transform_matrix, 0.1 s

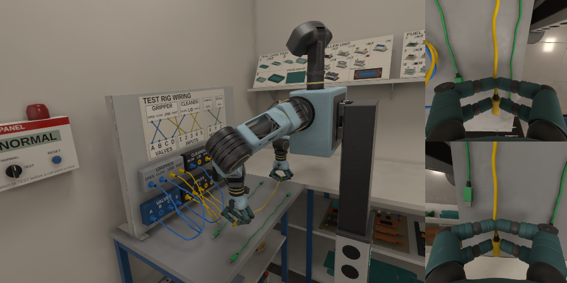R 276 -216 51, 1 0 -100, 100 10 1, 0, tips 19 -6 106, 19 6 105, -19 12 107, -19 -11 107. L 257 275 67, 0 0 -100, -100 -1 0, 0, tips 19 6 106, 19 -6 106, -19 -11 107, -19 11 107. Base. Camera -185 959 602, 60 -76 -23, -79 -60 -8
right matrix: -0.099 0.995 0.010 0.276 0.995 0.099 0.000 -0.216 -0.001 0.009 -1.000 0.051; gripper: 0.000; thumb: 0.019 -0.006 0.106; index: 0.019 0.006 0.105; middle: -0.019 0.012 0.107; ring: -0.019 -0.011 0.107
left matrix: 0.013 -1.000 0.000 0.257 -1.000 -0.013 -0.003 0.275 0.003 0.001 -1.000 0.067; gripper: 0.000; thumb: 0.019 0.006 0.106; index: 0.019 -0.006 0.106; middle: -0.019 -0.011 0.107; ring: -0.019 0.011 0.107
base: 0.000 0.000 0.000

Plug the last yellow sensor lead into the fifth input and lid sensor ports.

right matrix: -0.295 0.955 0.024 0.301 0.955 0.295 0.013 -0.194 0.005 0.027 -1.000 0.085; thumb: 0.019 0.005 0.098; index: 0.019 -0.009 0.091; middle: -0.019 -0.006 0.091; ring: -0.019 0.007 0.091
left matrix: -0.109 -0.994 -0.002 0.269 -0.994 0.109 -0.003 0.270 0.004 0.001 -1.000 0.121; thumb: 0.019 -0.005 0.097; index: 0.019 0.010 0.091; middle: -0.019 0.006 0.091; ring: -0.019 -0.006 0.091
